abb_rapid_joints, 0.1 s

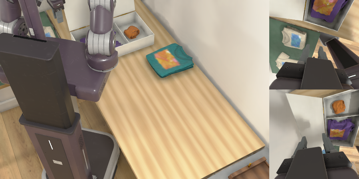R joints -8 35 12 68 15 48 48, 610 -63 344, 27 24 -93, -70 -61 -36, 55. L joints -12 16 4 134 0 26 -32, 337 133 260, 0 0 -100, -69 -73 0, 32. Torso joints 779. Base. Camera -839 -555 1313, 61 16 -78, 25 -97 0
T_ROB_R: MoveAbsJ [-8.4,35.3,11.8,67.5,15.4,48.2,48.5], vmax, fine, tool0;
T_ROB_R: g_MoveTo 55.3;
T_ROB_L: MoveAbsJ [-11.5,16.0,4.2,133.7,-0.3,26.3,-31.5], vmax, fine, tool0;
T_ROB_L: g_MoveTo 32.3;
Set_torso [779.1];
Set_base [0.0,0.0,0.0];

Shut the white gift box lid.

T_ROB_R: MoveAbsJ [-9.3,36.8,11.1,65.4,16.7,47.6,48.7], vmax, fine, tool0;
T_ROB_R: g_MoveTo 52.3;
Set_base [0.0,0.1,0.0];
